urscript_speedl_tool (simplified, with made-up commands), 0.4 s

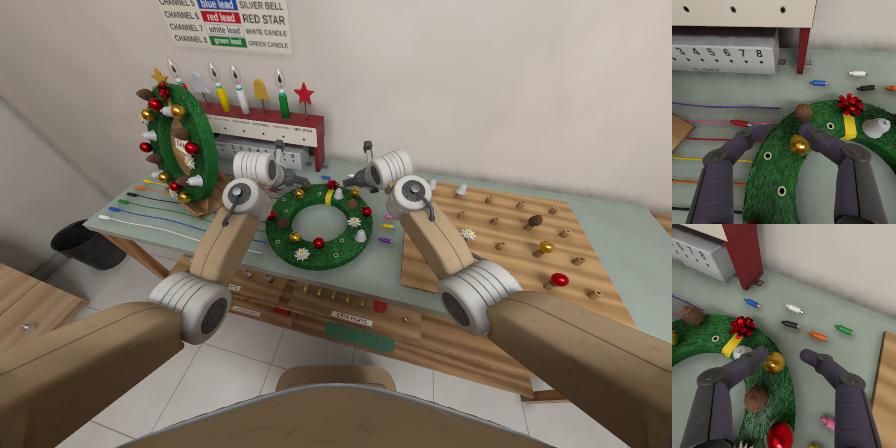R 74 447 536, -15 71 69, 98 0 21, 36, tips 0 -26 146, 0 26 146. L -138 445 539, 10 71 70, 99 0 -14, 35, tips 0 25 145, 0 -26 146. Base. Head 0 50. Camera 541, 0 77 64, 100 0 0

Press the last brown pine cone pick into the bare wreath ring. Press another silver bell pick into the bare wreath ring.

right: speedl(in_tool([0.009, 0.067, 0.001, -0.03, -0.01, 0.03]), a=5)
right: rq_move(177)
right: set_thumb([0.000, 0.000, 0.000])
right: set_index([0.000, 0.000, 0.000])
left: speedl(in_tool([0.023, -0.077, 0.020, 0.06, -0.01, -0.07]), a=5)
left: rq_move(178)
left: set_thumb([0.000, 0.000, 0.000])
left: set_index([0.000, 0.000, 0.000])
set_base([0.000, 0.000, 0.000])
set_head([0.00, 0.00])
